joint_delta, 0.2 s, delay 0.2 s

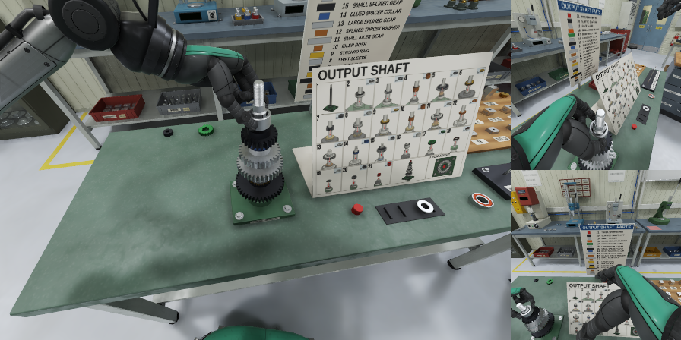R joints 124 69 -61 93 -71 86 -132, 502 -258 461, 0 61 -79, 100 0 0, 96, tips 15 -12 123, 21 106 124, 4 106 125, -13 107 122, -28 104 102. L joints 85 57 -52 122 90 -63 55, 473 41 250, -21 -58 -79, -94 35 0, 19, tips 14 -23 124, 15 -69 125, 7 -45 63, -10 -43 56, -22 -42 51. Torso joints 155. Base. Camera 192 10 431, 66 9 -75, 11 -99 -3

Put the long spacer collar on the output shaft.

Rt500500500 L492505499504496506499498t501500500i500499501m500501500r500500500l500500500 B500500500
